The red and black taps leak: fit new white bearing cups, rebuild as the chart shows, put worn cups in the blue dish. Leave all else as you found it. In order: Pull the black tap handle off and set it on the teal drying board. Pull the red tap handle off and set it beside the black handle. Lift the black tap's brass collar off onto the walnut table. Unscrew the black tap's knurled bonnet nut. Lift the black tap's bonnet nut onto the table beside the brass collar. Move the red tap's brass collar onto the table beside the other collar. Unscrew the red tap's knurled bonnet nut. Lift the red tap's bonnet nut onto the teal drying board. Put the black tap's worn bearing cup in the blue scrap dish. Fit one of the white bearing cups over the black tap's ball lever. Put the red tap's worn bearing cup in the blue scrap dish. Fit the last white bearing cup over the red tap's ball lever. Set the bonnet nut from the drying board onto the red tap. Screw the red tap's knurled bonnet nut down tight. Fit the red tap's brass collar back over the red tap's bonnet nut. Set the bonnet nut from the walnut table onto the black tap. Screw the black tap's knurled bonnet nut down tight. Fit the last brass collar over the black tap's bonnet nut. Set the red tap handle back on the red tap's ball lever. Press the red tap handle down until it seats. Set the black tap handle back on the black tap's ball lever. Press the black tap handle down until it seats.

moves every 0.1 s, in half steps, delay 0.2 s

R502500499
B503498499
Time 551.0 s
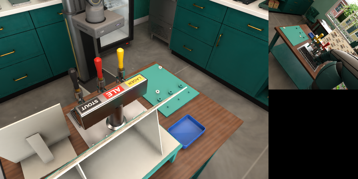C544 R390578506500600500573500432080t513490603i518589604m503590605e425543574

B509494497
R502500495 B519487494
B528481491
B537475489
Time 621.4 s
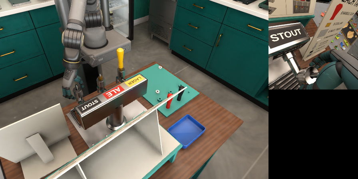C544 R444635384518597517428525435045t512511605i520568606m505568606e456552467

R503496503495646541500
R505498502498608531500
hold
R503500503
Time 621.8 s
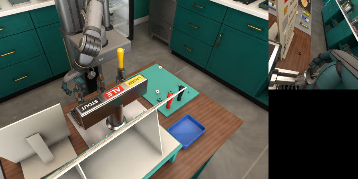C544 R443634384504600500401504515045t512511605i520568606m505568606e467562457

R501500502502508504500
R501500502
hold
hold
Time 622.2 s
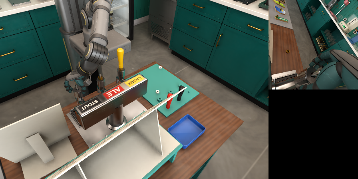C544 R444634384500600500403500526045t512511605i520568606m505568606e468565455

R499500498500498500500t500503500i500497500m500497500
R501498497502496499500t500505500i500495500m500494500
R501498497502492499500t500505500i500495500
R499498498500486500500t500505500i500494500m500494500
R500500500500472500500t500504500i500494500m500494500
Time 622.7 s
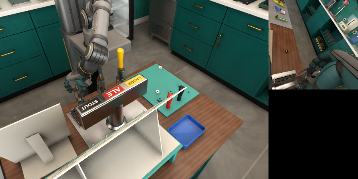C544 R444634384500600500403500525039t512513605i520565606m505565606e468565455

R500500500500454500500t500499500i500494500m500494500
R500500500500422500500t500499500i500494500m500494500
R499500498500392500500m500499500
R502500499499370498500t500509499i500497499m500497499
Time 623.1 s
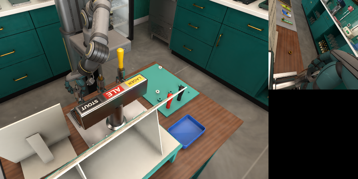C544 R444634384500600501400500508032t513514605i520559606m505559606e468561460

R504500498500362500500t500517497i499496498m500496497
R504500500500358500500t501521496i499494498m500493497
R503500501500360500500t500519496i499493498
R501498502500372500500i499492498m500492498
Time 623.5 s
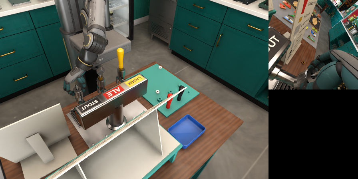C544 R444634383500600501417500444029t514515605i520557605m505558605e461551471

R501498502500388500500i499491498
R498498501498402501500m499491497
R498500501498410501500
R497500499497412499500
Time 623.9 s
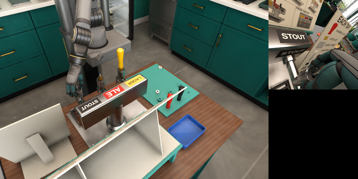C544 R444634384500600502478502402029t514517605i520558606m506559606e449546476

R497500499499412498500
R497498499499400498500
R499498498498384496500
R499498498498370496500e391552456
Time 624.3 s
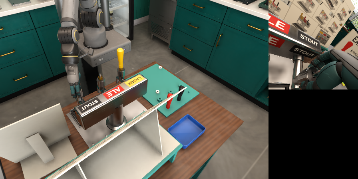C544 R444635384498600501526502404028t514517605i520558606m505558605e437547475

R499496498500362494500
R499496498500358496500
R497498499500358496500t499517496
R497498499500384496500
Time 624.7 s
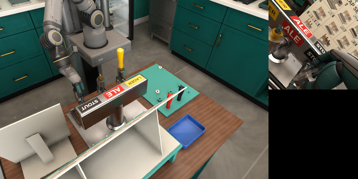C544 R445634384498600500578502437028t514517605i520557605m505558605e421556467

R496498500501426497500
R497494499
R497492499
hold
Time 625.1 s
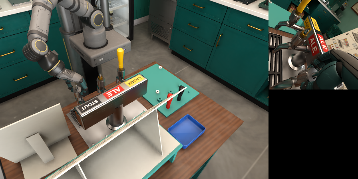C544 R445634384499600500600501492028t513516605i520557605m505558605e417566458

R499494498
hold
hold
hold
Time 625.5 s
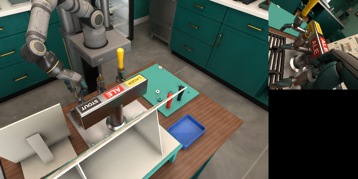C544 R444633384500600500600500494028t512516605i520557605m505558605e417566458

R500484500
R500468500
R500450500
R502440499
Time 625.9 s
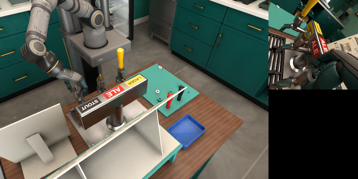C544 R444632384500600500600500494028t512516605i520557605m505558605e417565458

R502434499
R500434500
R491442499500504500500
R479454496500510500500
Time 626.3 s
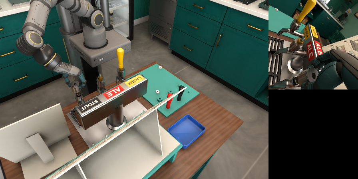C544 R444622384500600500600500494028t512516605i520557605m505558605e419563460

R454478488500518500500
R433500484500526500500
R422522482500536500500
R420534483500544500500
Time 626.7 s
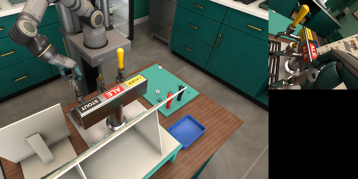C544 R439617383500600500599500486028t512516605i520557605m505558605e418563461

R424542483500548500500t502517496
R427546484500550500500
R431550485500550500500
R434554486500550500500
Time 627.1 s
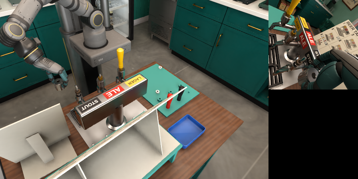C544 R428622380500600500594500466028t512516605i520557605m505558605e415563463

R436556485498550501500
R438558486498550501500
R439560488499550503500
R441562487501552502500
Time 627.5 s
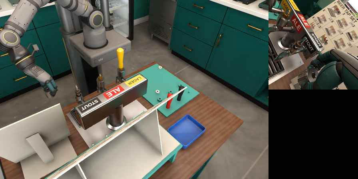C544 R417630378500600500581500441028t512516605i520557605m505558605e412564464

R443564488500552500500
R445566488500550500500
R446566489500550500500
R450568488498550501500
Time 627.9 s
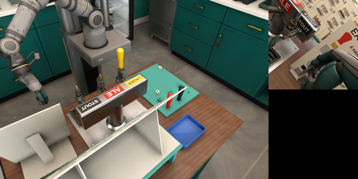C544 R407641376500600500562500421028t512516605i520557605m505558605e410565464

R452570489499550503500
R452570489499550503500
R455572490501550502500
R455574490500550500500
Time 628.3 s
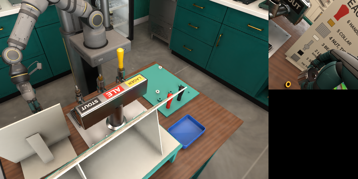C544 R399652374500600500538500407028t512516605i520557605m505558605e409568462

R455582490500548500500
R455590490498544501500
R465592493498534501500
R476586495501524502500
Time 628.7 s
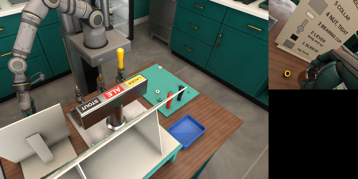C544 R391666373500600500509500400028t512516605i520557605m505558605e408574458

R488570496501514502500t503518496m501491497
R497550497
R500530500
hold
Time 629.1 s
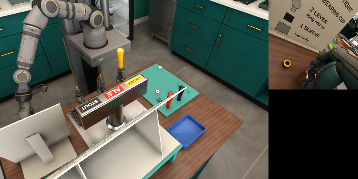C544 R388678372500600501498501400028t513516605i520557605m506558605e406581455

hold
hold
hold
R502500499t501513497i499493498m499494498
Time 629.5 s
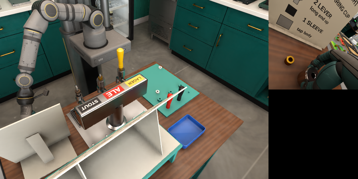C544 R388680372500600500498500400028t514516605i520557605m506558605e405582454

R502500499500498500500t500505499i500498499m500498499
Rt500499500i500501500m500501500
Rt500499500i500502500
Rt500498500i500502500m500502500
R502496499t500498500i500502500m500502500
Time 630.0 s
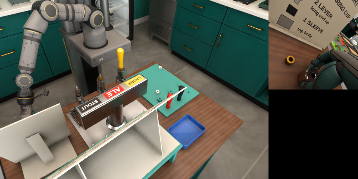C544 R388680372500600500499500400032t513514605i520559605m506560606e405583454

R502482499500502500500t500495500i500507500m500507500
R503466501i500508500m500507500
R510448503t500498500
R520430507500498500500t499501500m499502500
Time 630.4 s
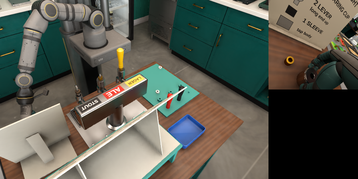C544 R388678372500600500498500400041t513511605i520564605m506565606e406581455

R540414514500496500500
R557400522500494500500
R573394526500490500500
R581392530500488500500
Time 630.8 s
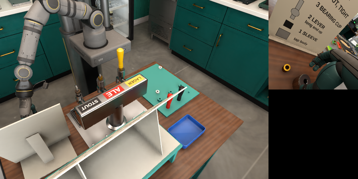C544 R392666374499600500500500400043t513511605i520567605m505567606e410571458

R588392531502486499500
R592394534502486499500
R594396535502484499500
R597398536502484499500
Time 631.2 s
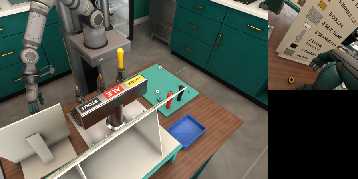C544 R405649378499600500506500400043t513511605i520567605m505567606e420558466

R599400537502484499500
R602404539502486499500
R605408540499486498500
R609414540499486498500
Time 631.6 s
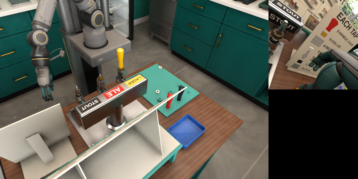C544 R423631385499600500515500401043t513511605i520567605m505567606e431548476

R612420541501484497500
R614426542502484499500
R619436544502484499500
R622450546502486499500
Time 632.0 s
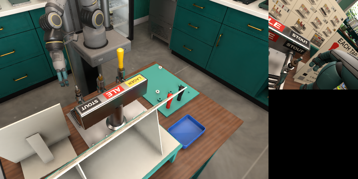C544 R440619391500600499523499403043t513511605i520567605m505567606e441544487

R622474546502488499500
R616500541500490500500
R593530533500492500500
R568554524500494500500
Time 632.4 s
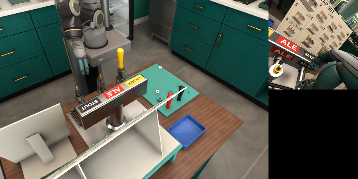C544 R457614398500600500529500404043t513511605i520567605m505567606e448542496

R540568514
R519574505
R507564501
R503550501500498500500
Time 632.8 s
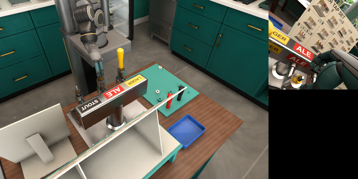C544 R466623401500600500531500405043t513511605i520567605m505567606e448542495

R500530500
hold
hold
hold
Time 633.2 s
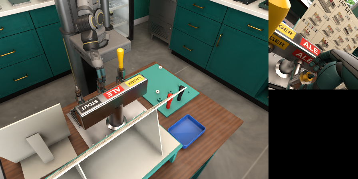C544 R466630401500600500532500405043t513511605i520567605m505567606e446543491

hold
Rt500506500i500495500m500494500
hold
Ri500495500m500494500
R499500498t500505500i500495500m500494500
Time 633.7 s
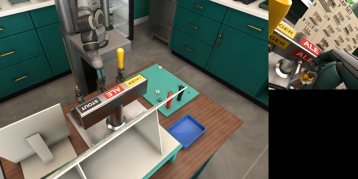C544 R466630401500600500532500405034t513516605i520563605m505562606e446543491

Rt500505500i500495500m500494500
Ri500494500m500494500
Rt500505500i500494500m500494500
Rt500505500i500494500m500494500
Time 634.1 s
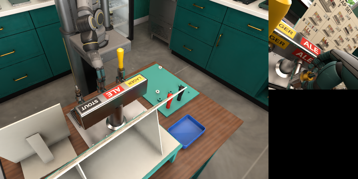C544 R466630401500600500532500405025t513520605i520558605m505556606e446543491

Rt500505500i500494500m500494500
Rt500505500i500494500m500494500
Rt500501500i500494500
Ri499494500m500499499
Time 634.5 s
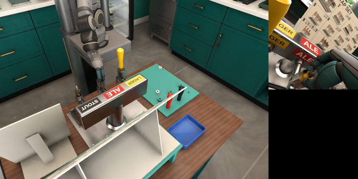C544 R466630401500600499532500405014t513524605i521552606m505550606e446543491

Rt500505498i499498499m500497498
Rt501510498i499498499m500496498
Rt501512497m500495498
Rt501509498m500496499
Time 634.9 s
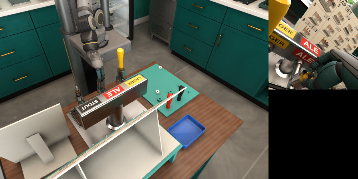C544 R466630401500600500532500405013t513524605i520549606m505549606e446543491

R499490498i499497499
R499476498
R499460498t500508498m500495498
R499448498502500499500
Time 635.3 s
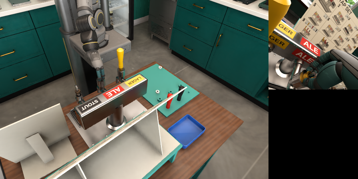C544 R466628401500600500532500405012t513525605i520550606m505550606e447543492

R492446497i500496499
R477450492
R448464484500498500500t500509498
R417480475
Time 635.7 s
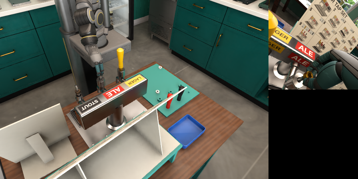C544 R465621400500600500532500405012t513525605i521550606m506550606e448542495

R390498469500496500500
R373516463500494500500i499496498
R368534463500492500500t500510497m499494497
R368550463500492500500e436516433
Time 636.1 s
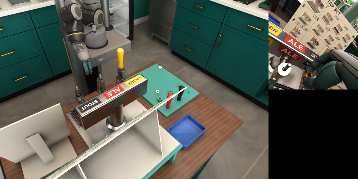C544 R450619396500600500534500406012t513525605i521550606m506550606e445543492

R374564465500492500500
R379576467500492500500
R388586468498492501500
R397598470498492501500
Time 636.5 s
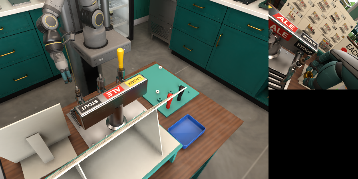C544 R429628391501600500538500408011t513525605i521550605m505549606e434546481

R407608473499492503500
R415616476501492502500
R425622479500492500500
R435628483500492500500
